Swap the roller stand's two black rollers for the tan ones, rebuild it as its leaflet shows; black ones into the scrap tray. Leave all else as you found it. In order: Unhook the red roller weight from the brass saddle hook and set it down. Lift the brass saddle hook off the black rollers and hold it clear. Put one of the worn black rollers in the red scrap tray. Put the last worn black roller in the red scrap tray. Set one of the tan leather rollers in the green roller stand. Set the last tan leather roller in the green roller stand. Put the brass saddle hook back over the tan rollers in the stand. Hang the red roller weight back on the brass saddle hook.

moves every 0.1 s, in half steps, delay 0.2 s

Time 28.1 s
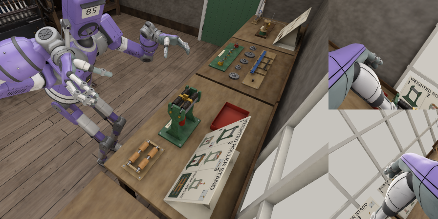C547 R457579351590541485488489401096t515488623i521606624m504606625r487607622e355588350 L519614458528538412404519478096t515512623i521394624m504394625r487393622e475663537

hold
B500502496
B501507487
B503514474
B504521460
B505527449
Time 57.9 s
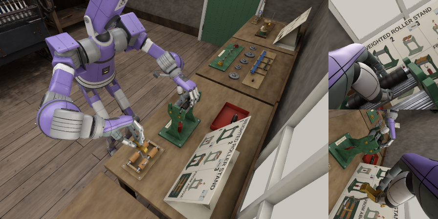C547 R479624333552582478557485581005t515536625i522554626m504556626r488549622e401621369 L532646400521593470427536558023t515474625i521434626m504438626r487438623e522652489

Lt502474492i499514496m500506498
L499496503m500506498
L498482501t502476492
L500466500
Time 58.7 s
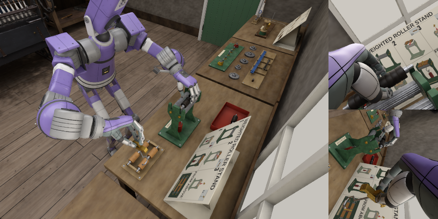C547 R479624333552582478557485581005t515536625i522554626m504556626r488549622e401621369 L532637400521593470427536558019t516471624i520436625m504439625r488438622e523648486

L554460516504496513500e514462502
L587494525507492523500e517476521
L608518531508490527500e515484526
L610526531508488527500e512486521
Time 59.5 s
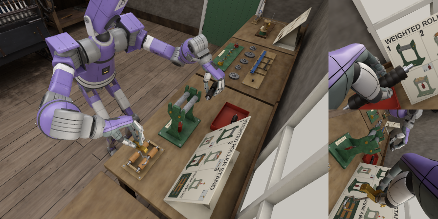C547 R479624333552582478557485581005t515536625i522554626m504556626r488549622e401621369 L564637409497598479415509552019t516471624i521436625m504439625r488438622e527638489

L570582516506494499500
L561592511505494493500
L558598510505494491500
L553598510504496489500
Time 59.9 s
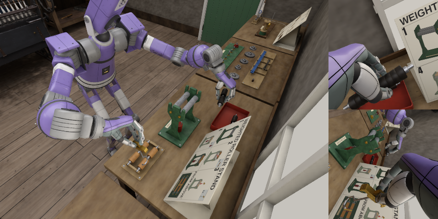C547 R479624333552582478557485581005t515536625i522554626m504556626r488549622e401621369 L580654412496598483413505548019t516471624i521436625m504439625r488438622e527641491

L548598508505496491500
L536592505503498492500
L523582502
L509564500
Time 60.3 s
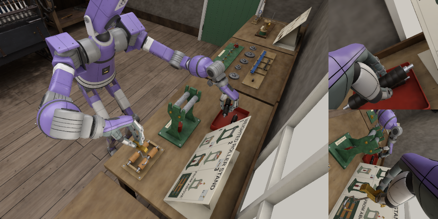C547 R479624333552582478557485581005t515536625i522554626m504556626r488549622e401621369 L590674414501599486412508546019t516471624i521436625m504439625r488438622e525647492

L502534499
hold
hold
hold
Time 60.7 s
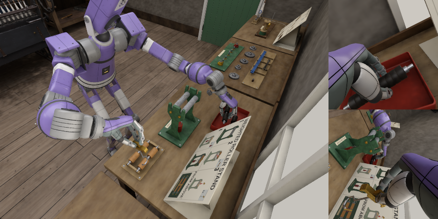C547 R479624333552582478557485581005t515536625i522554626m504556626r488549622e401621369 L592683415502599486412509546019t516471624i521436625m504439625r488438622e524651492

hold
L498522501504500498500t499478492
L497546499505500497500
L497560499
L500554500
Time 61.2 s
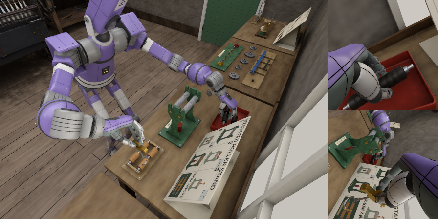C547 R479624333552582478557485581005t515536625i522554626m504556626r488549622e401621369 L591688414503599488412509546019t515472624i521436625m504439625r488438622e523652491

L500540500501500497500
L500530500t500483495i500510497m500503499r500504499
L498516501500500500500t500494499i500503500m500501500r500501500
Lt500501500i500499500m500499500r500499500
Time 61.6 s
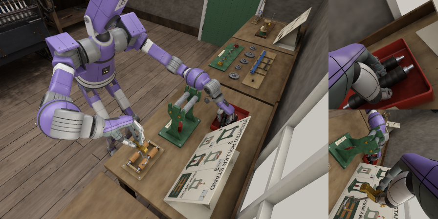C547 R479624333552582478557485581005t515536625i522554626m504556626r488549622e401621369 L591697414504599488412509546019t515472624i521436625m504439625r488438622e521655490

Lt500501500i500499500m500499500r500499500
Lt500501500i500498500m500498500r500498499
Lt500502500i500498500m500497500r500498500
Li500498500r500498500
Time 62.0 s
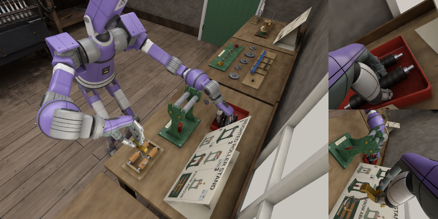C547 R479624333552582478557485581005t515536625i522554626m504556626r488549622e401621369 L591698414504599488412509546024t515474625i521434625m504437625r487436622e521655490

Lt500501499
Lm500497500r500497500
Lt500499500
L500500500
hold
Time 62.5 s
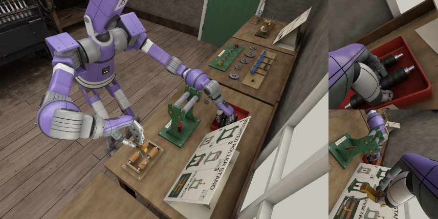C547 R479624333552582478557485581005t515536625i522554626m504556626r488549622e401621369 L591698415504599488412509546027t515475624i521432626m504434625r487433622e521655490

hold
L500474500
L500446500t500502500i500498500m500497500r500497499e514478507
L501426497i500497500e518470505
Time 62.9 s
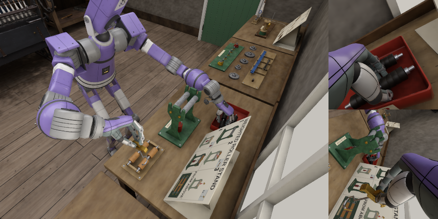C547 R479624333552582478557485581005t515536625i522554626m504556626r488549622e401621369 L591698415504599488412509546028t515475624i521432626m504433625r487432622e521655491

L497420495m500497500
L497408488497502504500
L496394482496504506500
L490390478496504506500
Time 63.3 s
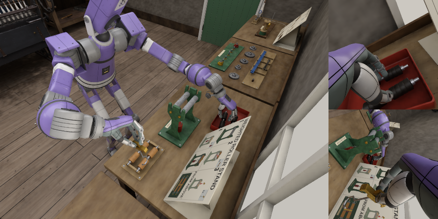C547 R479624333552582478557485581005t515536625i522554626m504556626r488549622e401621369 L591682414504599488412509546032t515477624i521430626m504430625r487429621e524649491

L482392476495504504500
L462404472495504504500
L443414469496504502500
L422430466497504499500
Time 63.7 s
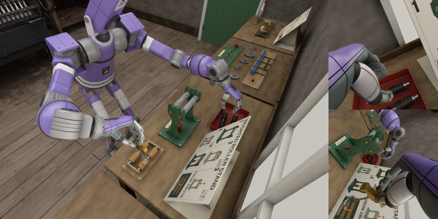C547 R479624333552582478557485581005t515536625i522554626m504556626r488549622e401621369 L588660409500599485413507549033t515477624i521429626m504429625r487429621e526639486

L410446465498504496500
L401464465498504496500e492508488
L399468464498504496500e490506485
L397468465498502496500
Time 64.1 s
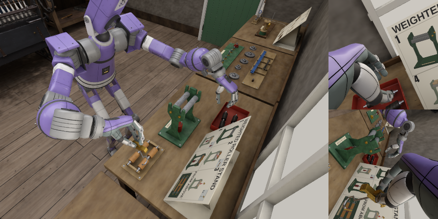C547 R479624333552582478557485581005t515536625i522554626m504556626r488549622e401621369 L571646402501598483414510551033t515477624i521429626m504429625r487429621e525639483

L398468467498502496500
L397468465498504496500
L398468467498504496500
L397468465498504496500
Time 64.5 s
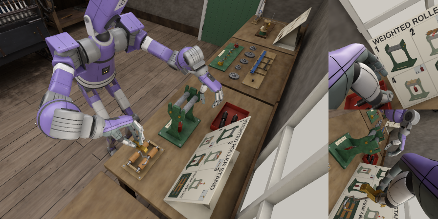C547 R479624333552582478557485581005t515536625i522554626m504556626r488549622e401621369 L550639395504598481416513552033t515477624i521429626m504429625r487429621e522640477

L399472464498504496500
L393480462499504494500e477478458
L393492462499504494500e487466468
L398512462497502495500e490466474
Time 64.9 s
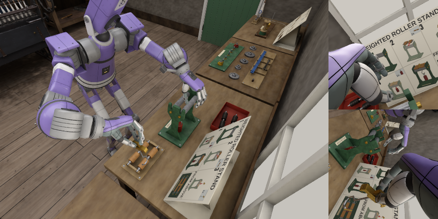C547 R479624333552582478557485581005t515536625i522554626m504556626r488549622e401621369 L529633387506598479418517554033t515477624i521429626m504429625r487429621e516637467

L404530462497502495500e489470477
L409550462497504493500e491472480
L416564463497504493500e483488479
L428576466495504494500e474518477
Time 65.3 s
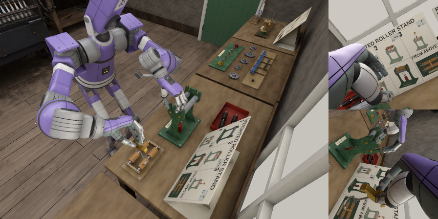C547 R479624333552582478557486581005t515536625i522554626m504556626r488549622e401621369 L507637379511597478420522555033t515477624i521429626m504429625r487429621e514630462

L433586466495504494500e465538473
L436590468497502495500e461546474
L435588467497502495500e454546473
L438584468497504493500e455536475
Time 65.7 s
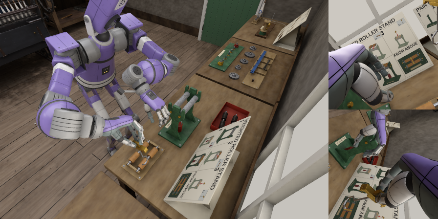C547 R479624333552582478557486581005t515536625i522554626m504556626r488549622e401621369 L493653372516595474422528556033t515477624i521429626m504429625r487429621e507636457

L436590468497504493500e452530474
L437586470495502494500e449530476
L439582469495502494500e442532477
L450570475497502493500e449530482
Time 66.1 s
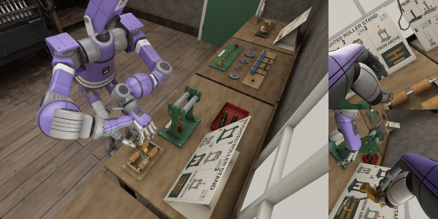C547 R479624333552582477557486581005t515536625i522554626m504556626r488549622e401621369 L480671365520594472425533557033t515477624i521429626m504429625r487429621e497643451

L465550481497502495500e464520489
L480526490
L492508497
hold
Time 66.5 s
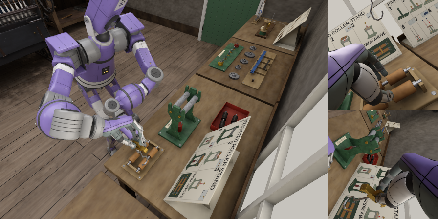C547 R479624333552582478557485581005t515536625i522554626m504556626r488549622e401621369 L470684360524592470427538557033t515477624i521429626m504429625r487429621e488648448

hold
L504512500
L506526499500502500500
L509532500
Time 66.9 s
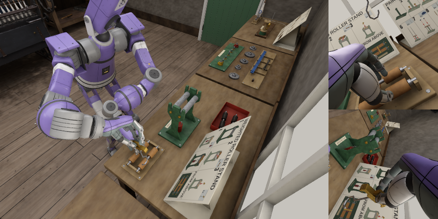C547 R479624333552582478557485581005t515536625i522554626m504556626r488549622e401621369 L470685360524592469427538557033t515477624i521429626m504429625r487429621e488648448

L509530500499502503500
L507530501499502503500
L507528501500502500500
L504518500
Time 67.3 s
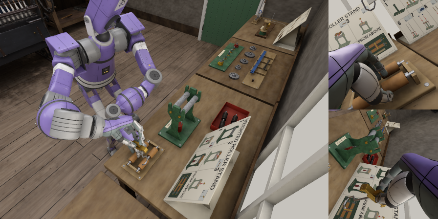C547 R479624333552582478557485581005t515536625i522554626m504556626r488549622e401621369 L472692360522592469427537558033t515477624i521429626m504429625r487429621e489651450

hold
hold
Lt500497500i500503500m500503500r500502500
Lt500494500i500506500m500505500r500504500
Lm500505500r500504500
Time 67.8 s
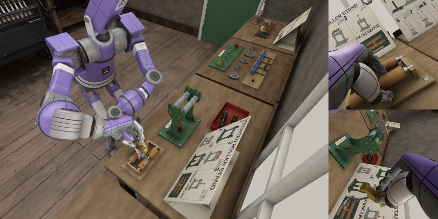C547 R479624333552582478557485581005t515536625i522554626m504556626r488549622e401621369 L472694360522592469428537559032t515476624i521430626m504430625r487429621e488652450

Lt500495500i500506500m500505500r500504500
Lt500501500i500501500m500505500r500504500
Lt500501500m500505500r500504500
Lm500503500r500504500
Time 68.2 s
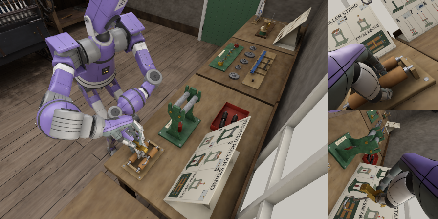C547 R479624333552582478557485581005t515536625i522554626m504556626r488549622e401621369 L472694360522592469428537559023t515473625i521433626m504436626r487434621e488652450

Lt501490498i499508498m500502499r500507500
Lt501482495i499512497m500504498r500502500
Lt502479494i499513496m501505497r501503499
Lt502478493i500513496r501505498
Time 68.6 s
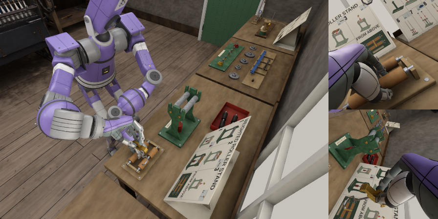C547 R479624333552582478557485581005t515536625i522554626m504556626r488549622e401621369 L472694360522592469428537559021t515472625i521435626m504438625r487437622e488652450

L498488501i500514496r501505498
L497472499r500504499
L497452499t501477492m500505498e510476493
L501438502e514468493
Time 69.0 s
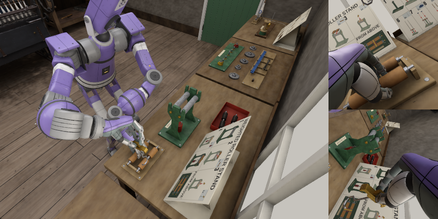C547 R479624333552582478557485581005t515536625i522554626m504556626r488549622e401621369 L472692360522592469428537559020t516472624i522435626m504438625r488437622e489652450

L508426503e520466495
L516416506i499514495r501505498e525460497
L530412512e540438501
L544404517e551418504
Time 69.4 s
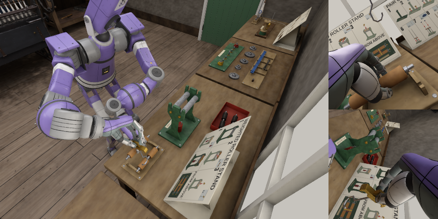C547 R479624333552582478557485581005t515536625i522554626m504556626r488549622e401621369 L473678360522592469428537559019t516471624i522435626m504439625r487437622e493645449

L551398518e554412512
L549400519503500501500e546428518
L550402521e539442521
L553404523m500503499e536452525
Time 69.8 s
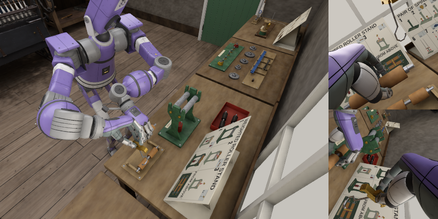C547 R479624333552582478557485581005t515536625i522554626m504556626r488549622e401621369 L483658364522592469428537559019t516471624i522435625m504439624r488437622e503628451

Rt500510497m500497498 L561408531e543454535
L567418539e548458544
L573434547e550468554
L580446555e553478564
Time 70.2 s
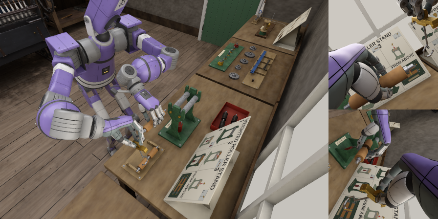C547 R479624333552582478557485581004t515536625i522554626m504556625r488549622e401621369 L495639370522593469428536559019t516471624i522435625m504439625r488437622e512619459

L584464564e556492575
L586478568501500502500e551498580
L587488571e549504588
L586494574e542516588
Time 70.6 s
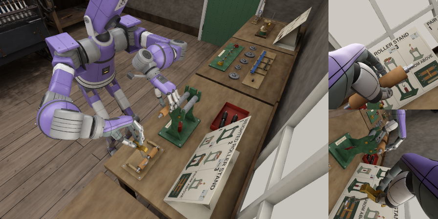C547 R479624333552582478557485581004t515536625i522554626m504556625r488549622e401621369 L512631383522593469428536559019t516471624i522435625m504439625r488437622e523617474

L583506571
L578510565
L553528546
L522540523
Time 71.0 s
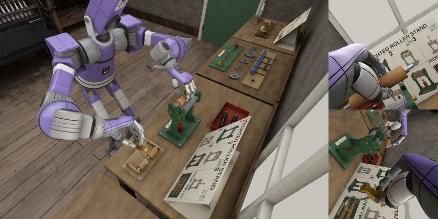C547 R479624333552582478557485581004t515536625i522554626m504556625r488549622e401621369 L530632397521593469428536559019t516471624i522435625m504439625r488437622e531621492

L504532505
Rt502509497 L500512500
Lt500477493m500502500r500505498
hold
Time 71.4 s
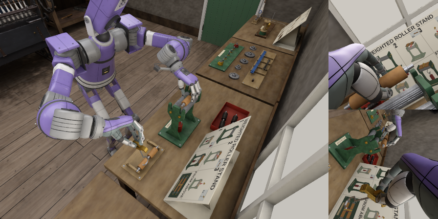C547 R479624333552582478557485581004t515536625i522554626m504556625r488549622e401621369 L533638400521593469428536559019t516471624i522435625m504439625r488437622e532624497

hold
L498506501504498498500
L496514502507498497500
L496522500
